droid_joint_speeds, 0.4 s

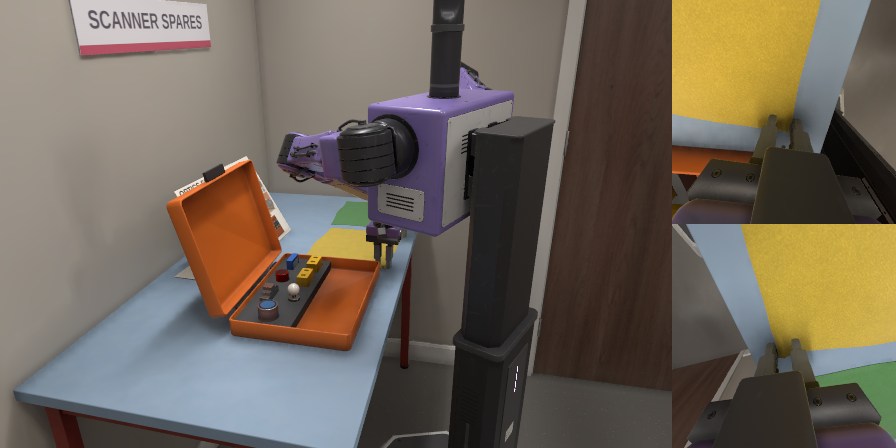R joints 120 51 7 111 -81 -34 -55, 381 -369 813, 0 0 -100, 94 34 0, 23. L joints 81 -16 58 85 -77 -71 54, 293 -142 813, 0 0 -100, -94 -34 0, 22. Torso joints 831. Base. Camera -454 955 1453, 60 -71 -36, -77 -64 -2

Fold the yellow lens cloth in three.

[-0.03, -0.02, 0.04, -0.04, 0.04, 0.00, -0.02, 0.89, 0.01, 0.02, 0.00, -0.01, 0.00, 0.01, -0.03, 0.89, 0.000, 0.000, 0.000, 0.000]
